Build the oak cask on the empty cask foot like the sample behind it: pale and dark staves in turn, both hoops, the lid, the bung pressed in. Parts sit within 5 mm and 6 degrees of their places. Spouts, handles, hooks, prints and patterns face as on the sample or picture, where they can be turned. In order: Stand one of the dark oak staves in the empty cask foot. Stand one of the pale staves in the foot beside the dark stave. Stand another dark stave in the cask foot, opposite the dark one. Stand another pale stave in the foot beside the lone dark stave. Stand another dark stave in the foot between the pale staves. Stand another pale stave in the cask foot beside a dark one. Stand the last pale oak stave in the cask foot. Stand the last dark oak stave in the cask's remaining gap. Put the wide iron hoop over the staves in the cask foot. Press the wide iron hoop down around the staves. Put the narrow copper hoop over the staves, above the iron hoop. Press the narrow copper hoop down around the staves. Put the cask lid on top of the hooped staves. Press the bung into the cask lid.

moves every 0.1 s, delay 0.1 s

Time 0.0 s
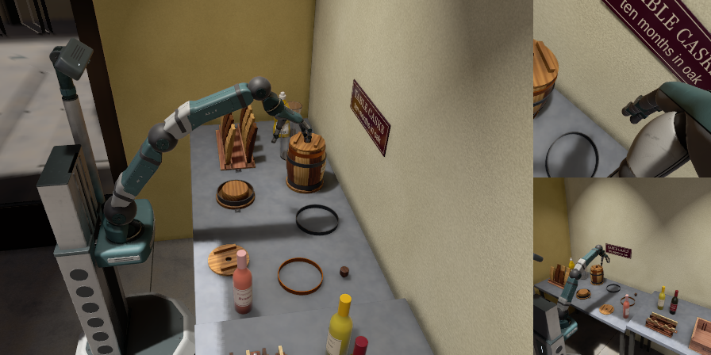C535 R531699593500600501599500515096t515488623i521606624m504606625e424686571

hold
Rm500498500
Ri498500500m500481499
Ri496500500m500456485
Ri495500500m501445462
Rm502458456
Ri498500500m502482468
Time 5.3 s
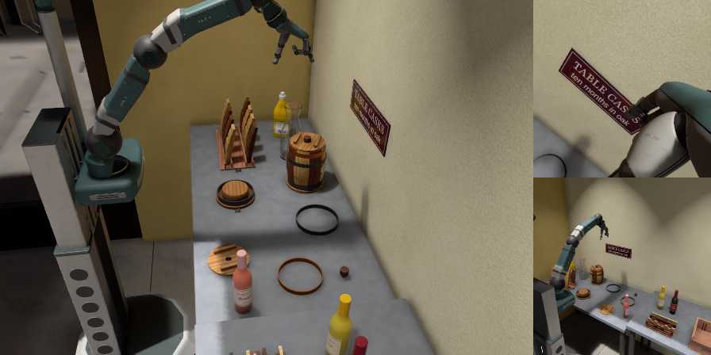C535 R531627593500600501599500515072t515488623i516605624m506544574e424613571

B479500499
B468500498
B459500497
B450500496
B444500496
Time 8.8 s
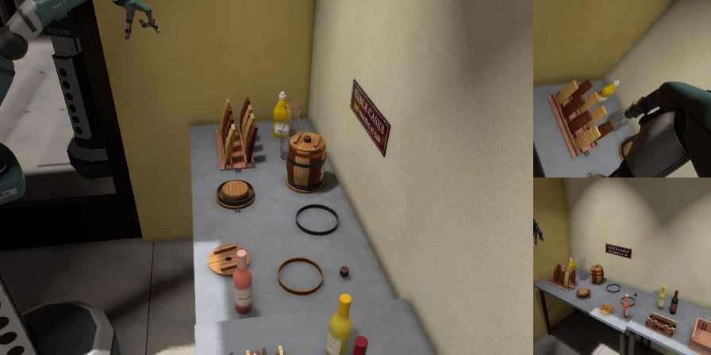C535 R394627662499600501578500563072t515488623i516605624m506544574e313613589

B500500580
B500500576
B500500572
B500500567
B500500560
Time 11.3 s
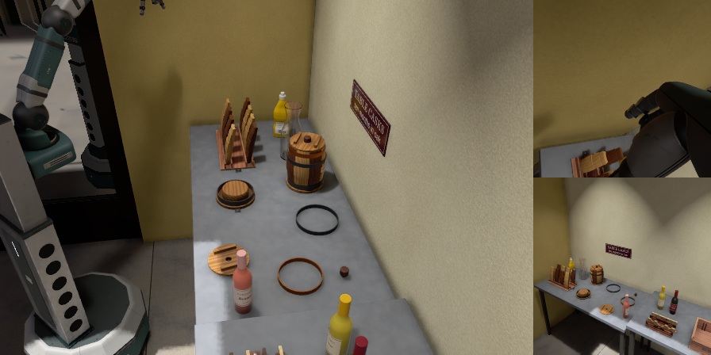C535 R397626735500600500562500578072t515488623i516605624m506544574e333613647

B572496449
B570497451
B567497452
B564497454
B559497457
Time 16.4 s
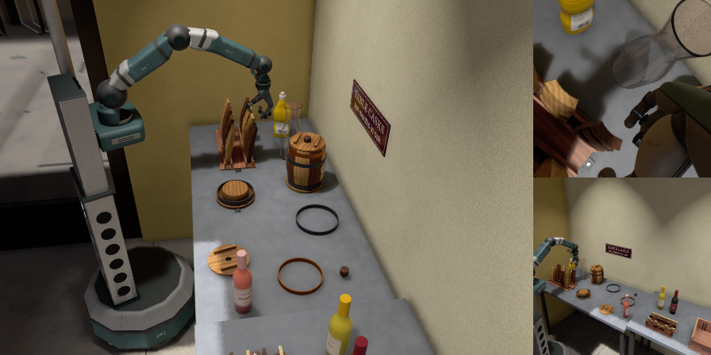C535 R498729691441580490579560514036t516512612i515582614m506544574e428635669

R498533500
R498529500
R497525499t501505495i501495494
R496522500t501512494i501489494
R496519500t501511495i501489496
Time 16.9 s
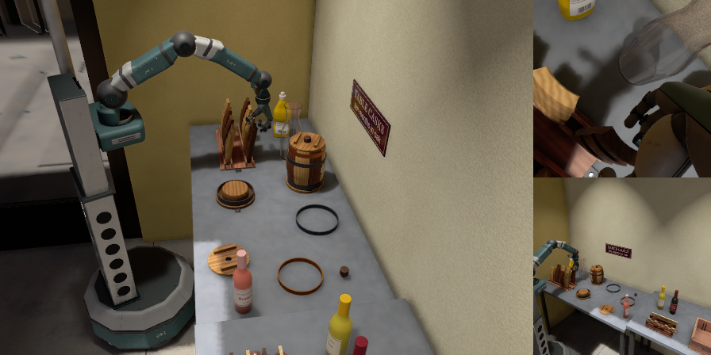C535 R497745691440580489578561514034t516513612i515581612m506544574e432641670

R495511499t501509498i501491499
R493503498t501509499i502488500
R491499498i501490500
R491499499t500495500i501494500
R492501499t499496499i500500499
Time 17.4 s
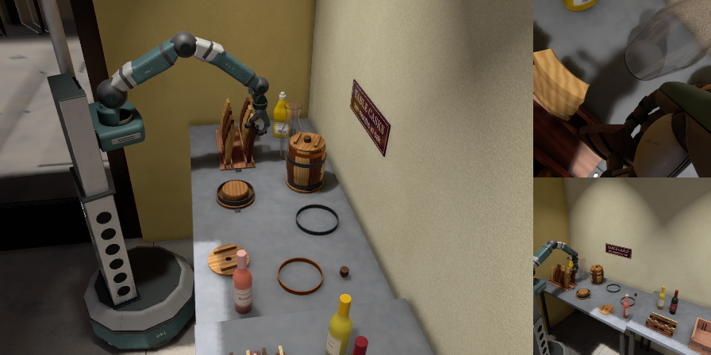C535 R494750691441580490579560514012t517526607i518563608m506544575e432641670

R493501499t499499498i500499498m500500498
R495499499t500506498i501495497m500500497
R497499500t501507499m500500497
R499500500t501499500i500501501m500500502
Rt500500499i500499500m500499501
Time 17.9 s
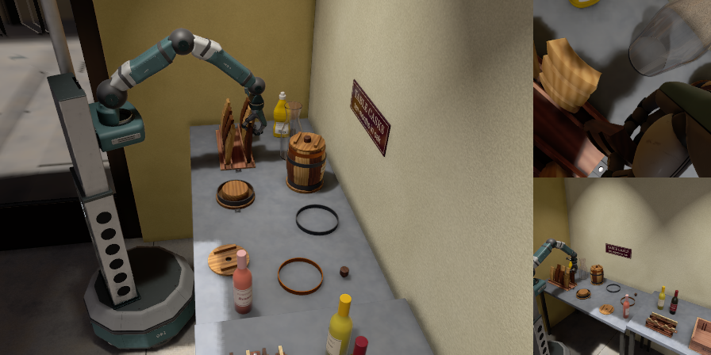C535 R491750690441580490579560514011t517526606i518560607m506544572e430639670

Rt500503499i500497499m500500498
Rt500505499i500496499m500500497
R500499500m500500497
R499495500t500505498i501494498m500500497
R499489500m500500497
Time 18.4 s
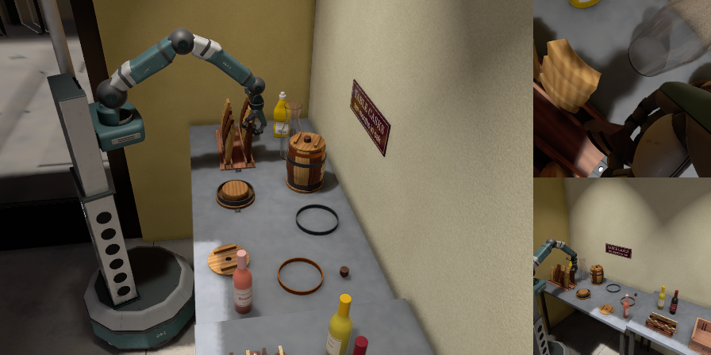C535 R491749690441580490579560514010t517527607i518561608m506544570e430639670

R500481500m500500497
R500476499
R499477496500499500500t500503497m500500497
R497480490500497500500
R493486477500492500500
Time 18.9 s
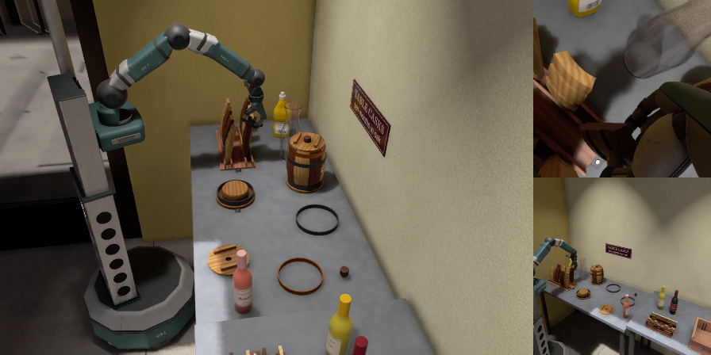C535 R490740689441580489579560515010t518528607i518560607m506545566e427634669

R490491464500487500500m500500497
R486496451500483500500
R483498444500481500500
R481498441500480499500
R481498441500480499500
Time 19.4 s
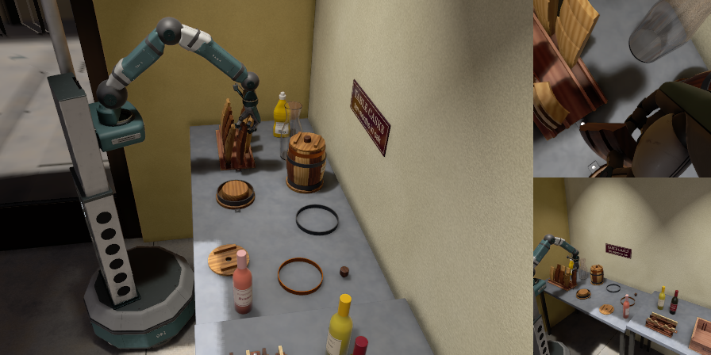C535 R484736666447581474572559535010t518528607i518560607m506546564e422626660

R481499441499479500500
R482500441499479500500
R482500441499479500500
R482499442499479500500
R484499446499480499500
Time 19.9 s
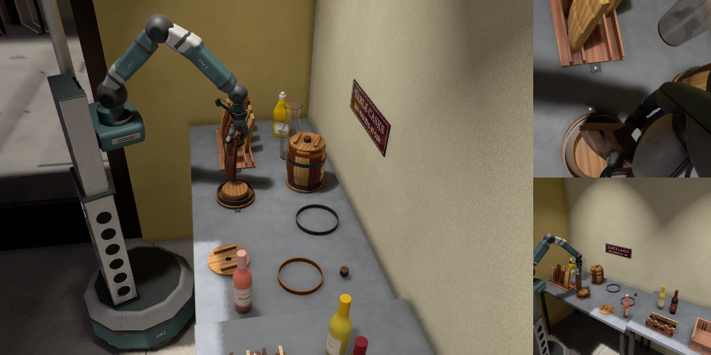C535 R475736634461581455555559559010t518528607i518560607m506546564e416620647

R486499453499483499500
R489499463499487500500
R492499474499491500500
R496499486500495500500t498503497
hold
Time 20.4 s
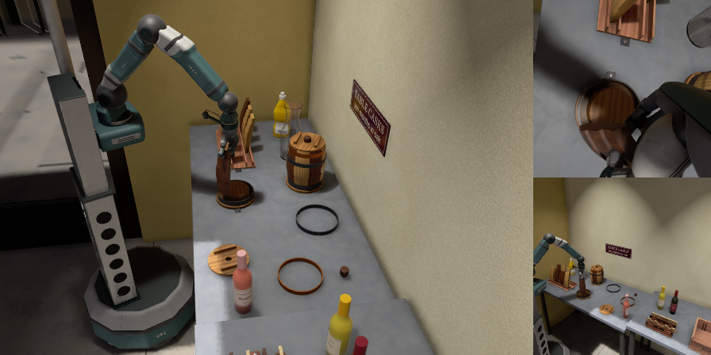C535 R470736614475580446540559570010t518528607i518560607m506546564e411617638

hold
R500500501500500500500
R500501501
R502504505500502499500
R504508509499504498500
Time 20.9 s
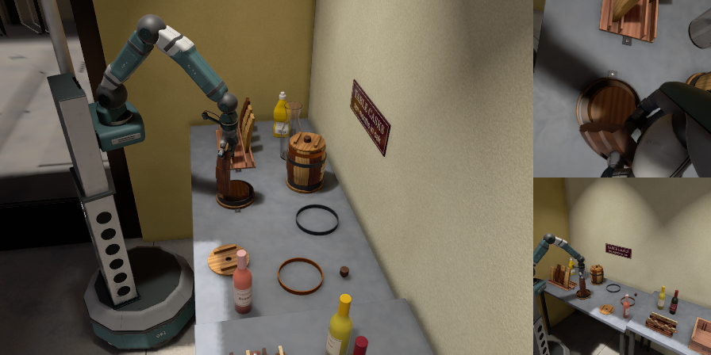C535 R470736613475580446540559570010t517528607i518560607m506546563e411617637

R503511508500504498500
R502513504
R501513501500500499500
R500511499
R499508497500502500500
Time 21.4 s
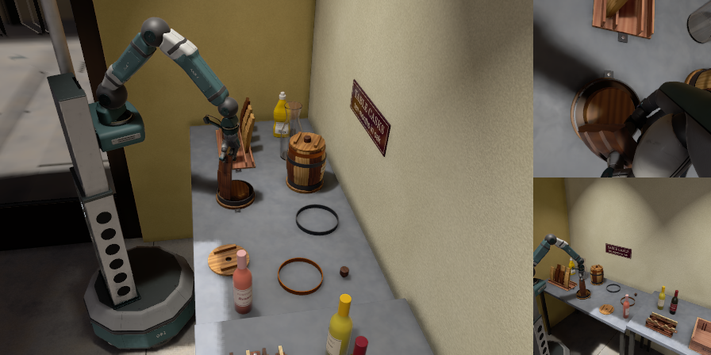C535 R471742616475581447544559568010t517527607i518559607m506546563e414620638

R498507495501505502500
R497507490501509504500
R498509488502512505500t499505496i500497499
R498509488502512505500
R497508491502509504500
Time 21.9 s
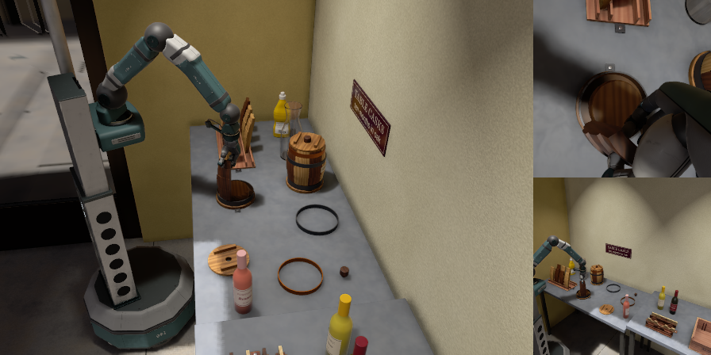C535 R469746612463580452550560563010t516527608i518559606m506545563e417623635

R498505494501505503500
R499501498
hold
Ri500496501
hold
R500496500500499500500
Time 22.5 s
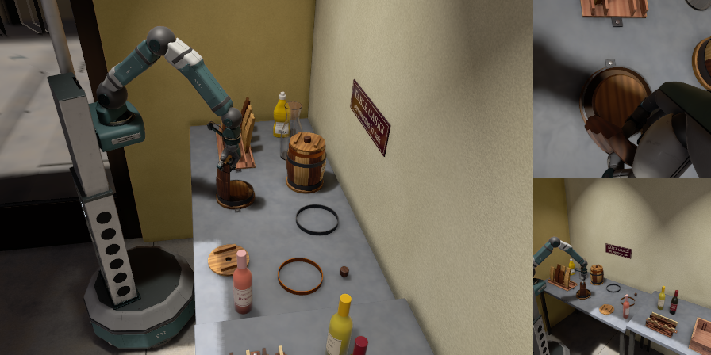C535 R469748610458579456552561560010t516527608i518560605m506545563e419626633

R501492499500497500500
R502491499500496500500
R502493499500496500500
R502499499500496500500
R502505499500496501500
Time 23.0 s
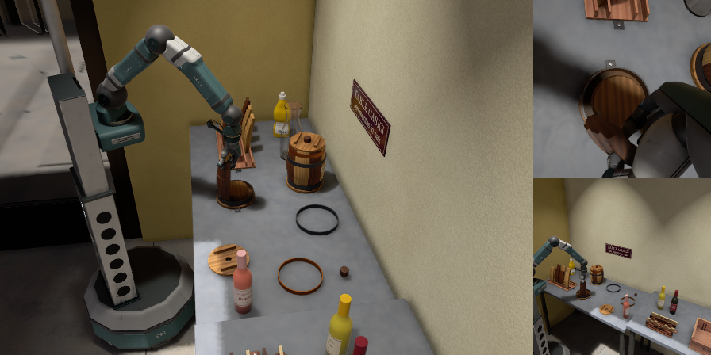C535 R469745610461579454549561563011t516527608i518560606m506545563e418624633

R501508499501496501500
R501507499500497500500
R500504499
R499502500500499500500
hold
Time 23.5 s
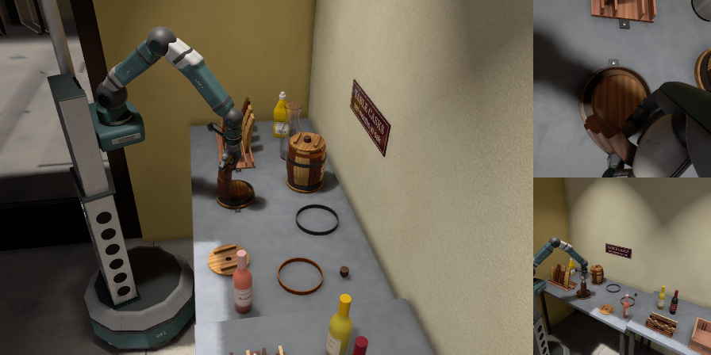C535 R470748609463579452545561565011t516527608i518560606m506545563e420626633

hold
Rt501504496i500497501
R500500500t500501499i500499501
Rt500499500i500501500
Rt499497500i499503500
Rt499495500i499505500
Rt498491499i498514501m500499505
Rt500494499i498511501m500500506
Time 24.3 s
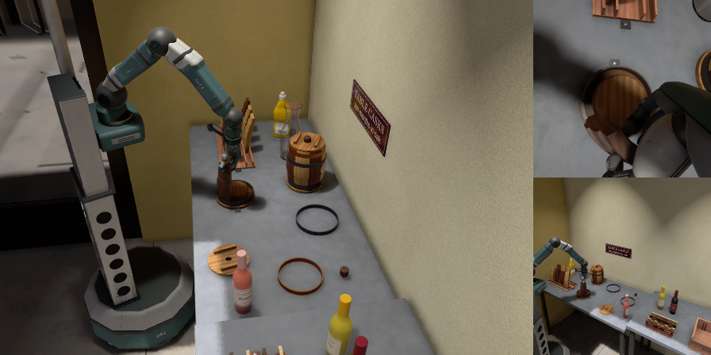C535 R470748609463579452545561566015t516524609i518563606m506545563e420626633

Rt501498498i499508501m500500506
Rm500500506
Rm500499505
hold
Rm500499502
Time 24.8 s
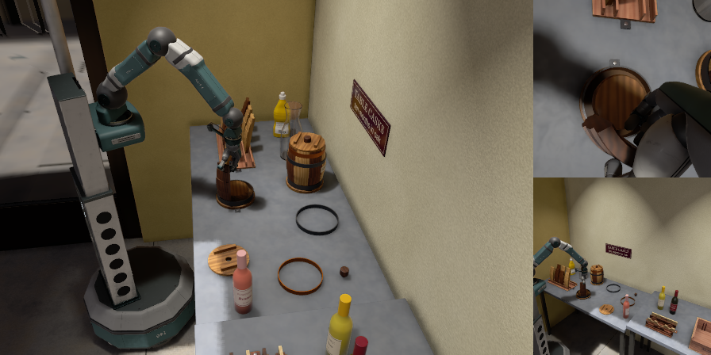C535 R470748609463579452545561566025t516519607i516574607m506544572e420626633

R500498500
R500493500
R501487501
R501481501
R500477501
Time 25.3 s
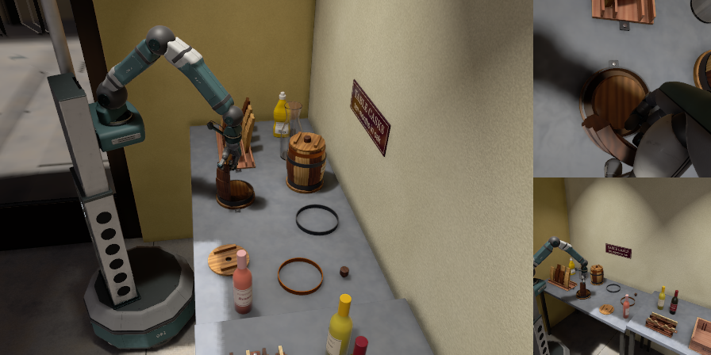C535 R470745609463579452545561566025t516519607i516574607m506543574e419625633

R500473500
R500470501t499495503i499506504
R501475506500503500500t499493504i499508506
R501484514500506500500t499494504
R502494527500510500500t499496503
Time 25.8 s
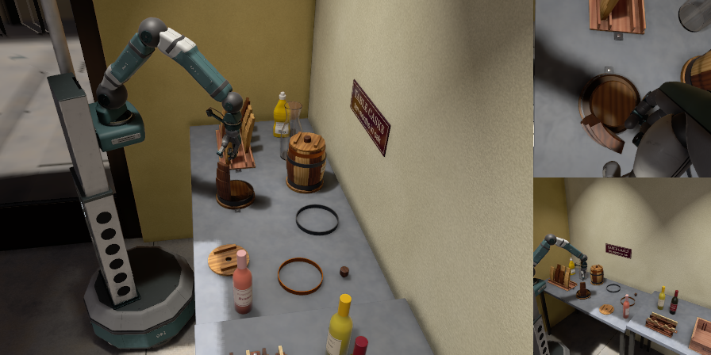C535 R470732610463579452546561565031t516515609i516579611m506543574e412619636

R503500540499514500500t500498502
R504501550499517500500
R505500556499518500500
R504500559499518499500
R504499559499518499500
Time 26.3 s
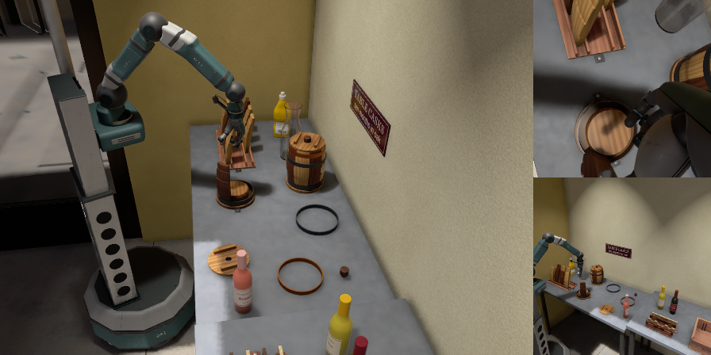C535 R472730632452579462561561551036t515511612i515582613m506543574e412617644

R503498559500518499500
R504498559500517500500
R504498559500516500500
R504498558500515499500
R503499553500514499500
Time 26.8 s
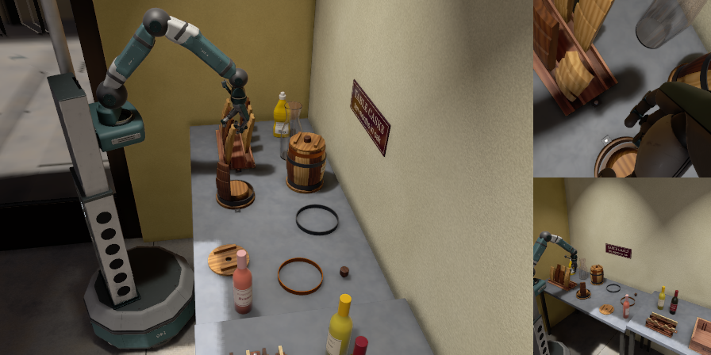C535 R473729664443579478574561529036t515511612i515582613m506543574e412617657

R502499546500512499500
R502499535500510500500
R502499525500507500500
R501500513500504500500
hold
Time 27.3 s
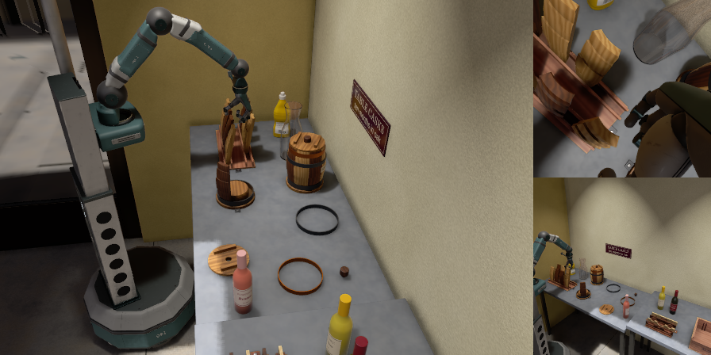C535 R474729686440580489578561514036t515511612i515582613m506543574e413619666

hold
hold
hold
R500510500
R500520499
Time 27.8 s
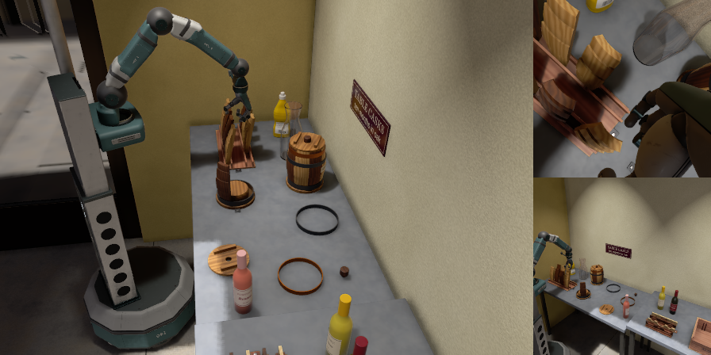C535 R474729688440580490579560513036t515511612i515582613m506543574e413619666

R499529499
R499532500
R498530500
R497526499t501506495i501494495
R496522499t501512494i501488495
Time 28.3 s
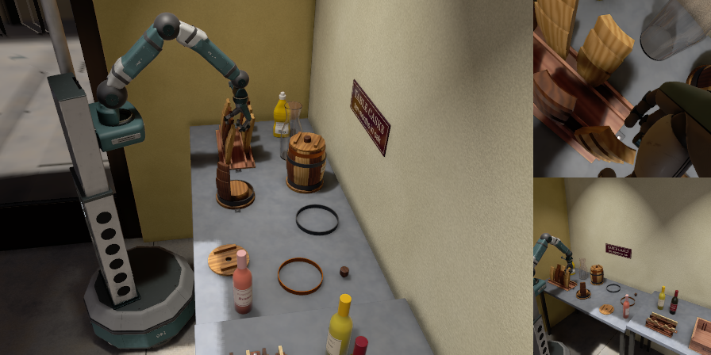C535 R474742687440580490578561513036t515511612i515582613m506543574e419624668

R496519499t501511495i501489496
R495511500t501510498i501491499
R495504500t501509499i501488499
R494500499t501504500i501492500
R493500499t500496499i500500499m500500499
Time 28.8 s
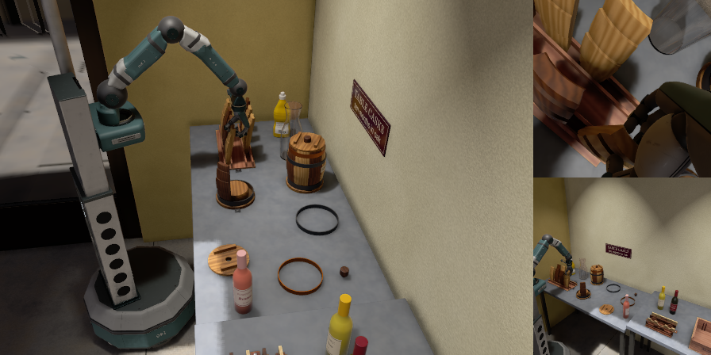C535 R472750687440580490579560513016t517524607i517567608m506543574e421627669

R493501499t500497499i500503499m500500497
R494501499m500500497
R496500499t501506499i501495499m500500497
R498499500i501494499m500500497
R499500500t500504501i500496501m500500503
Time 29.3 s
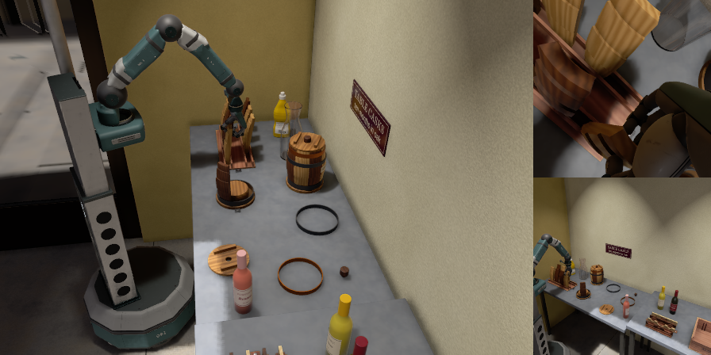C535 R468750687440580490579560513016t517523606i518565607m506544571e420626668

Rt499500500i500501501
Rt500502499i500501500m500500502
Rt500505498i500498498m500500497
Ri500496498
Rt500503499i500498499m500500497
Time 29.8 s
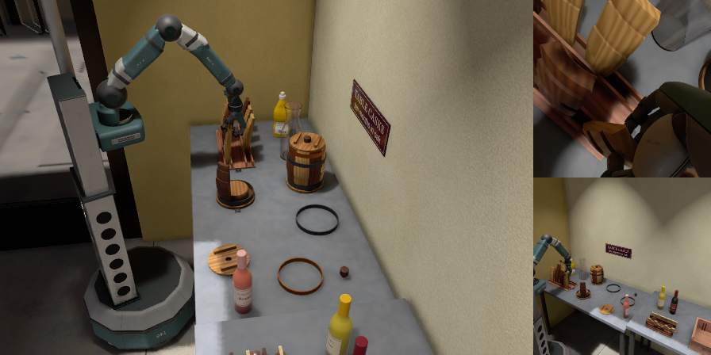C535 R468750687440580490579560513012t517526606i518561607m506544572e420626668

R500500500t500501499i500499500m500500497
R500496500m500500497
R500489500
R500480500t500504499i500497499m500499498
R500475499i500496499m500499498
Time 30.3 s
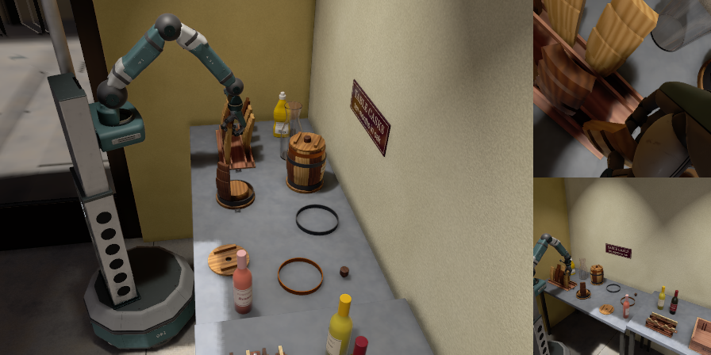C535 R468748687440580490579560513011t517527606i518561607m506545568e419624668

R501477495500497500500t500505498m500500497
R503481489500492501500i501494498
R506488478500484501500m500500497
R508494468500476501500
R510497462500472501500m500500498
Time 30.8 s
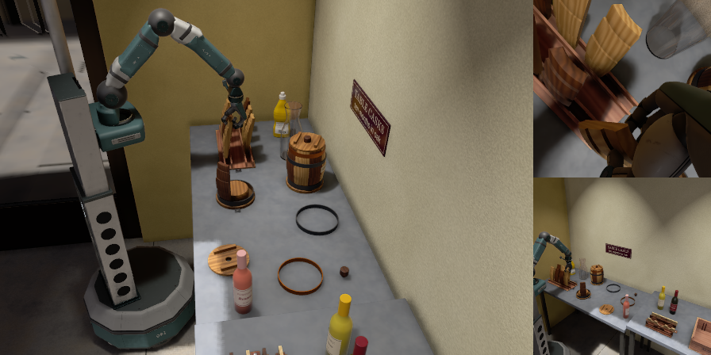C535 R469738682442579483576561522010t518528608i518561607m506545565e415620665

R509498461500471501500
R509499461500471501500
R509499461501471501500
R508499461501471501500
R508499461501471501500
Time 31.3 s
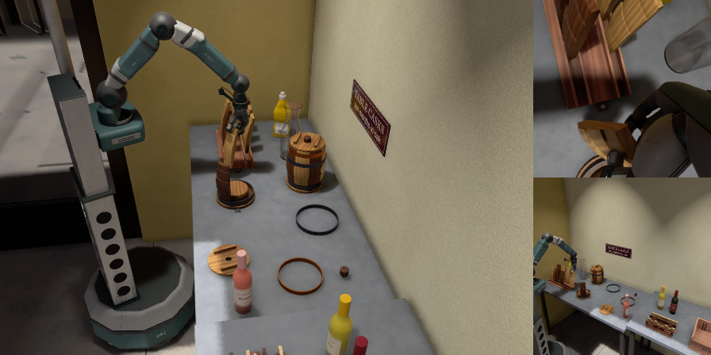C535 R475737660457579457554561557010t518528608i518560607m506546563e417621657

R508499460501470501500
R508499460501470501500
R507500460501471501500
R507500460501471501500
R507499459502471501500
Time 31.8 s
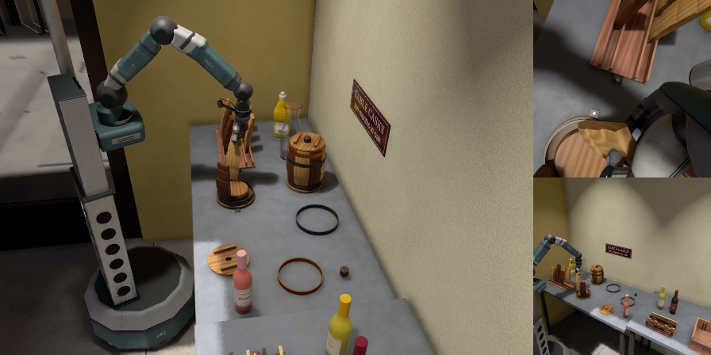C535 R480737638483579442516561578010t518528608i518560607m506546563e419622649

R507499459502471501500
R506499459502471500500
R505499461502472500500
R503499466502476500500
R501499474501481500500
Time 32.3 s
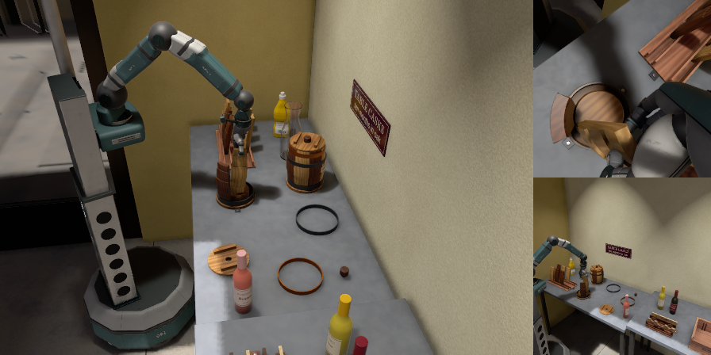C535 R485737617513581443474558577010t518528608i518560607m506546563e420624640

R500500486501489500500
hold
hold
hold
hold
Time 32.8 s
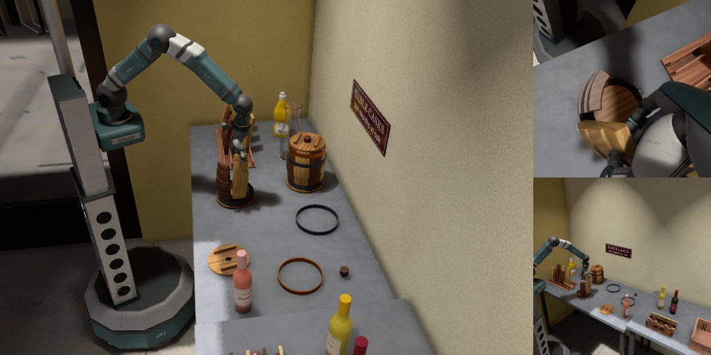C535 R486737610522582447461557572010t518528608i518560607m506546563e420625636

hold
R498501504499505499500
R495502509499510498500
R493503511499512498500
R494504510499511498500t499504496
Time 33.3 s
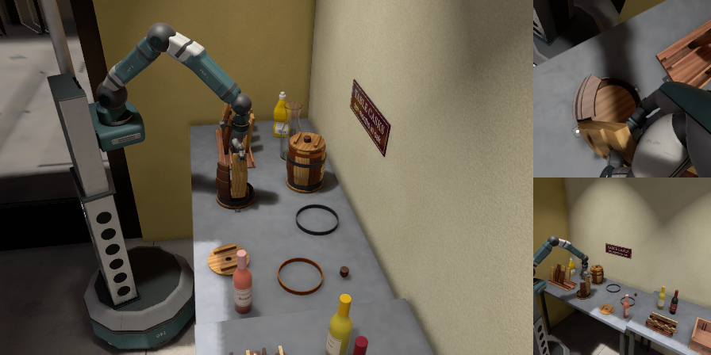C535 R484737612519581445469558575010t518528608i518560607m506546563e419624637

R496508506499507499500
R498512503500503500500
R500513501
R500512500
R499509497500502499500
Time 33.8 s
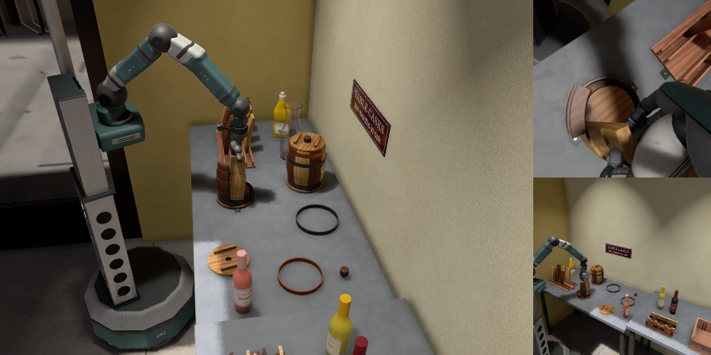C535 R483742614515581443476559577010t518528608i518560607m506546563e420625638

R499506493500505498500
R497507489499508497500
R497510485499511496500
R496511486499511496500
R497510489500509497500t499505496i501496500
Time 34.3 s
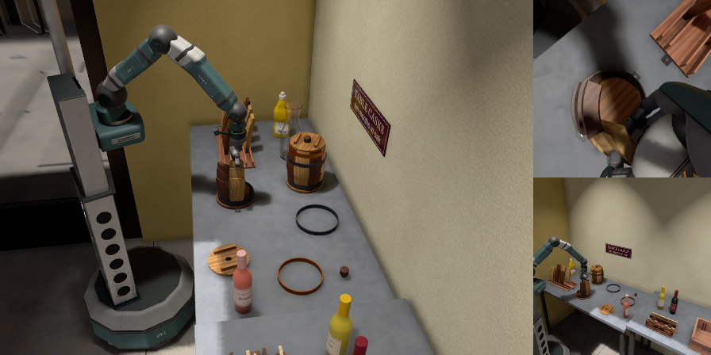C535 R482746609511579440489561578010t517528607i518560606m506546563e420626636

R498506493500506498500
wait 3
Rt499504496i500497500
Rt500501499i500499500
Rt500499500i500501500
Rt500496500i500503500
